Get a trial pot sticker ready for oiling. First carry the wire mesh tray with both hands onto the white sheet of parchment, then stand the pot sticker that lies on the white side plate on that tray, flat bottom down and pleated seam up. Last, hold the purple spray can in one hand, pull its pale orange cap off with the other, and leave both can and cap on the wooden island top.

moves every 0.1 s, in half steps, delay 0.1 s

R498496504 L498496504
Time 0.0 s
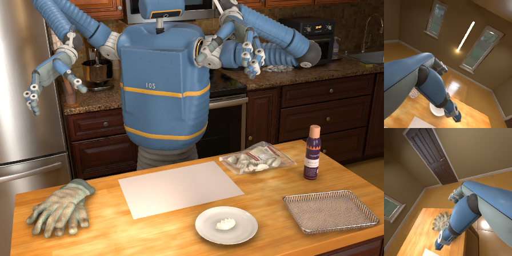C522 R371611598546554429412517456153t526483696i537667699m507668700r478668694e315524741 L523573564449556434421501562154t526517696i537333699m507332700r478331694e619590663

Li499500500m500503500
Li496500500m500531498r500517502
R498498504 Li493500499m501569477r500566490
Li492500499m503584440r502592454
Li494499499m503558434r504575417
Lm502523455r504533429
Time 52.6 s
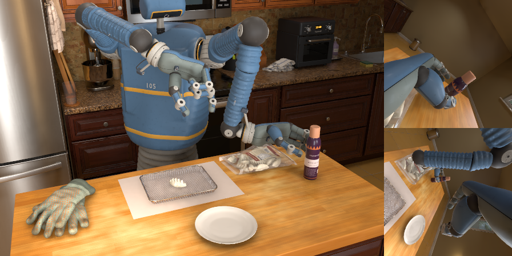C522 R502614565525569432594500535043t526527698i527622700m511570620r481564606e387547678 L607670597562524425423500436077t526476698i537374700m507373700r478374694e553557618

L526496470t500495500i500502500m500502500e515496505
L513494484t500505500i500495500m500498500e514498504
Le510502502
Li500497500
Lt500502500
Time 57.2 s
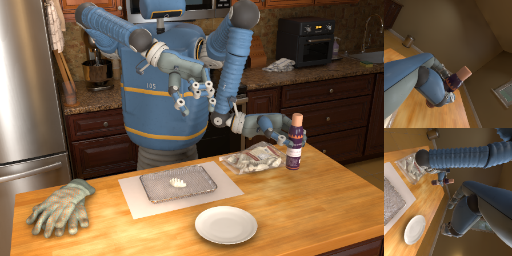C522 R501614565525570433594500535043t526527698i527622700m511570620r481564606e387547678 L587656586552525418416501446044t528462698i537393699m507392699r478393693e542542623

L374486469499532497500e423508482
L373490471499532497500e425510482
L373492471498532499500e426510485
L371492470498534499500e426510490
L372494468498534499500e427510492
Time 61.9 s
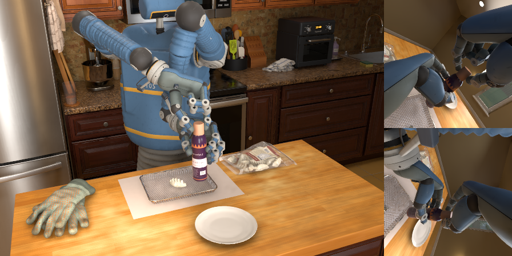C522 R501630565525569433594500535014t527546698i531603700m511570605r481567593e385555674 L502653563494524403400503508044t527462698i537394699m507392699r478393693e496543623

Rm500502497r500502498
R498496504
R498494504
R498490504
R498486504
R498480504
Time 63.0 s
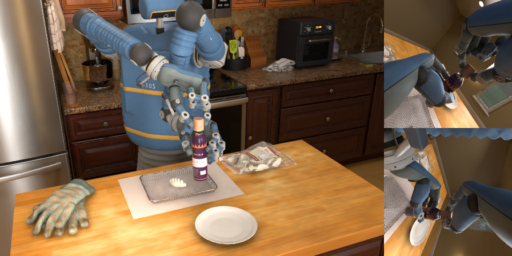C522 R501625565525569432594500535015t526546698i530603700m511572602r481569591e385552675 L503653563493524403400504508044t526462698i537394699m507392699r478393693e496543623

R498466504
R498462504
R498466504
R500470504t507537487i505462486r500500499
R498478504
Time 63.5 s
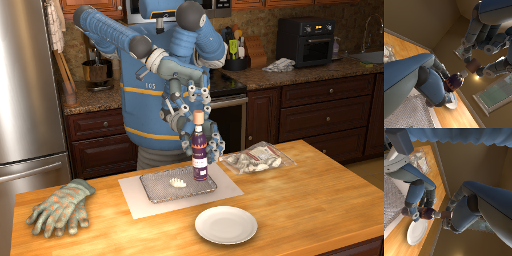C522 R501619565525569433594500535015t526546697i530603700m511572602r481569591e386550676 L503653563493525403400504508044t526462698i537394699m507391699r478393693e496543623

R498484504
hold
hold
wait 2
R489496500 L510496507500498500500
R476496494 L524496510500496500500
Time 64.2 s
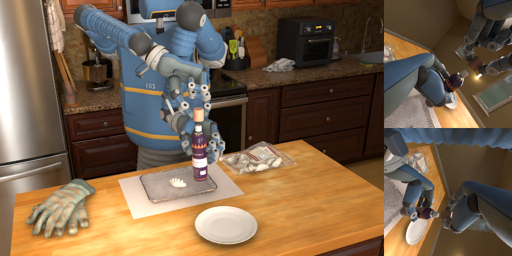C522 R501617565525569433594500535015t527546697i531603700m511572602r481569590e386548677 L503653563493525403400504508044t526462698i537394699m507391699r478393693e496543623

R455500483 L545496517500494500500e523506493
R439506475 L565496522498490499500e533506488
R419518465501504498500 L586496529500486500500e547508488
R408532460501508498500 L604496532500480500500e554508486
R400546454500514500500 L616496535500476500500e560506487
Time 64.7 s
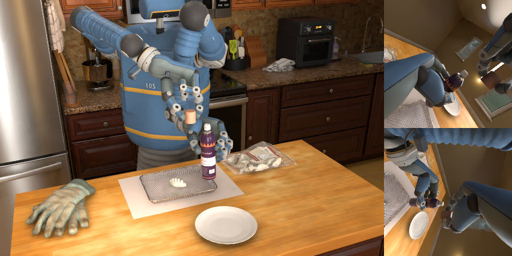C522 R490619560525569432594500534015t527546697i531603700m511572602r481569590e379552676 L514653566499524403400504502044t526462698i537394699m507392699r478393693e503543622

R398556453500516500500 L623496538500472500500e564508489
R401566457499518502500 L625496539498470499500e564508489
R403572458499520502500 L625498539498468499500e566508489
R407576459499522502500 L623498538498468499500e567508492
R407578459500522500500 L624498536500466500500e570506495
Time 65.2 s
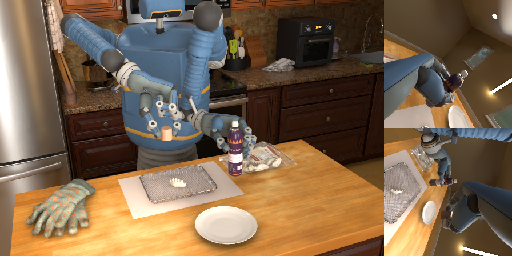C522 R472630551518569430597500525015t527546697i531603700m511572602r481569590e371557675 L538654573514524404401503486044t526462698i537394699m507391699r478393693e513543620

R410582461500522500500 L624498536501466498500e571506498
R410584461500522500500 L626498537501464498500e572504499
R414588462499522502500 L624500536500466500500e572506501
R416590461499522502500 L625500535500466500500e573506503
R420592463499522502500t507537487 L625502535498466499500e573508503
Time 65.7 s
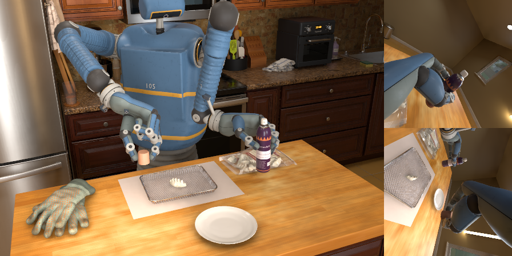C522 R451650541506570428600499508015t527546697i531603700m511572602r481569590e363568673 L567654580537524411407504462044t526462698i537394699m507391699r478393693e531543621

R422594464500522500500 L626504535500468500500e571510507
R425598467500522500500 L624510536500470500500e567516505
R429600469499520502500 L624516536500472500500e568522504
R435602474499518502500 L618528534500474500500e564536498
R445602476499518502500 L611540531501476498500e557550490
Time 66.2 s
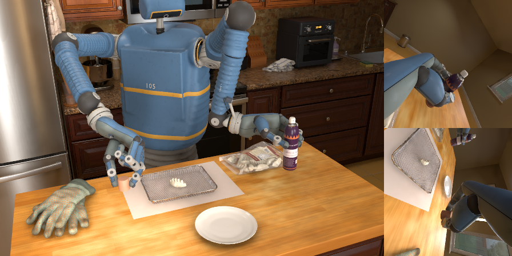C522 R436668534497570429600499495015t529546697i531604700m511572602r481569590e361578671 L591657586553525419416503446044t526462698i537394699m507391699r478393693e543544622

R459598484499514502500 L591552527501482498500e547562483
R472586490497512501500 L569558521500488500500e531566479
R484566497497508501500 L544552515e522560479
R491544500 L526538511500496500500e512550481
R495524502500504500500 L510522507
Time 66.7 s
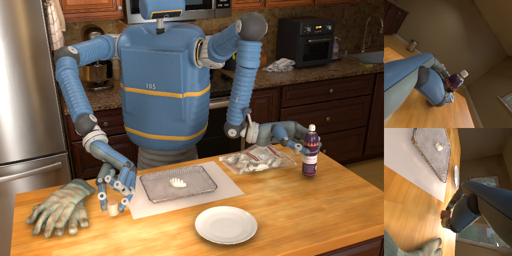C522 R428688530489570429599500485015t529546697i531604700m511572602r481569590e361591669 L610667591562524425423504437044t526462698i537394699m507391699r478393693e552555619

Lt500462489i499521494
hold
hold
hold
hold
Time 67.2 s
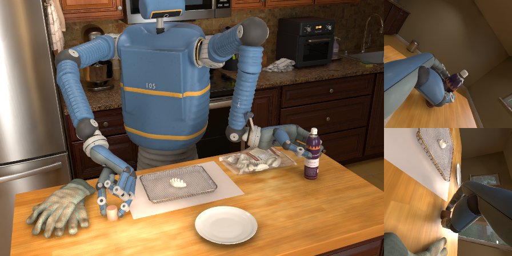C522 R427691529488570429599500483015t529547697i530604700m511572602r481569590e362594669 L612670592563524426423504436044t527462698i537394699m507392699r478393693e553558618

hold
R500498504t502519495i501480494 Lt499481496i500511498m500506499r500503499
Rt501500500i500499500 L497498503t499500500i500501500m500501500r500501500
Rt500499500i500501500 Lt500501500i500499500m500499500r500498500
Rt501498500i501503500 Lt500502500i500498500m500497500r500497500
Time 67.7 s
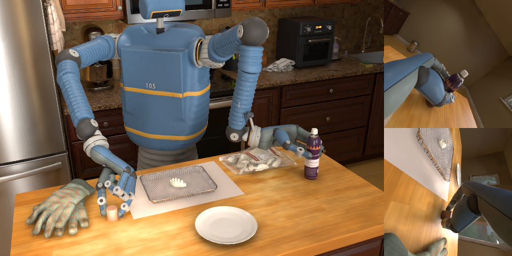C522 R427691529488570429599500483018t529545698i530605700m511572602r481569590e362594669 L612670592563524426423504436047t527464698i537393700m507391700r478393693e553558618

Rt500497500i500503500 Lt500503500i500496500m500496500r500496500
R498494504t500493500i499507500m500499504r500498504 Lt499507500i500491500m500492500r500491500
R498482504t499485500i498514499m500498510r500497509 L498496504t499514500i500481500m500485500r500483500
R498468505t498485500i497514499m500498512r501496510 L497496507t500519500i500476500m500479500r500477500
R497450507m500500510r500499509 L490496513t500517500i500481500m500481500r500480500
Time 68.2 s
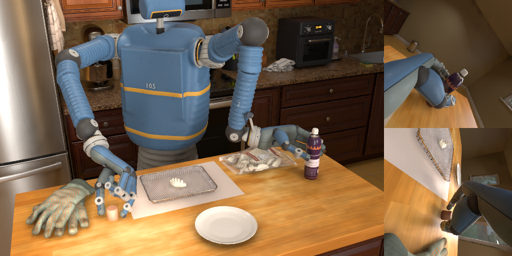C522 R427690529488570429599500483038t528530698i528620700m511570611r481565598e362592669 L611671592563524426423504436081t526479698i537371700m507373700r478373693e553558618

R495434511m500500507r500500507 L483494523
R490416518m500500505r500500505 L469492537e490508493
R488406523500500500500m500500503 L458490551e488510493
R485408529 L444486567e484510491
R485418530r500500501 L437482575e481510489
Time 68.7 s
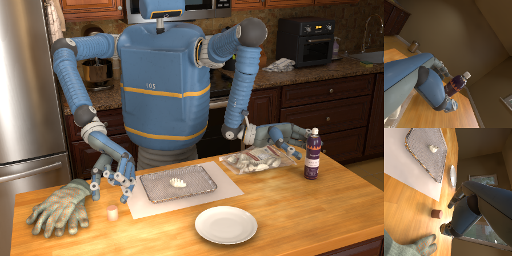C522 R426675532488569429599500483044t527526698i527623700m511570619r482565606e358578672 L605670599563524426423504436101t526489698i537362700m507362700r478361693e551558617

R485438529 L438478573
R488456523 L443476565e454502486
R494476515 L456480551e443498486
R494488508 L469484537e440496487
L481490522e456498492
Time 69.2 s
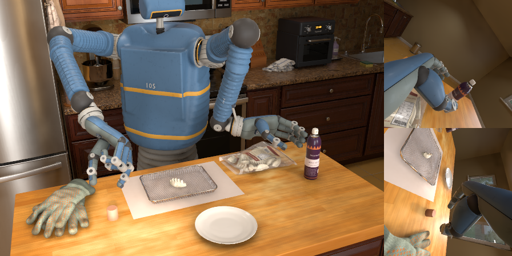C522 R424666536488569429599500483044t527526698i527623700m511570619r482565606e355570675 L595666611562524426423504436101t526489698i537362700m507361700r478361693e543558615

hold
hold
L500496504
hold
hold
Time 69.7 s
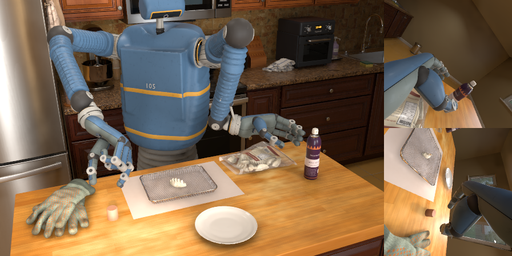C522 R424666536488569429599500484044t527526698i527623700m511570619r482565606e356569675 L594666612563524426423504436101t526489698i537362700m507361700r478361693e540558615

hold
hold
hold
hold
hold
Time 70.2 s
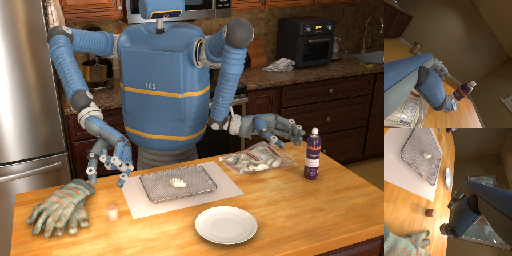C522 R424666536488569429599500483044t527526698i527623700m511570619r482565606e355569675 L594666612563524426423504436101t526489698i537362700m507361700r478361693e540558615

hold
hold
hold
hold
hold
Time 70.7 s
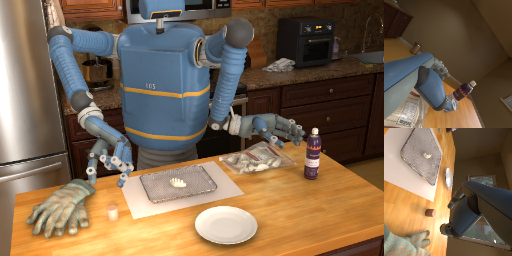C522 R424666536488569429599500483044t527526698i527623700m511570619r482565606e355569675 L594666612563524426423504436101t526489698i537362700m507361700r478361693e540558615

done
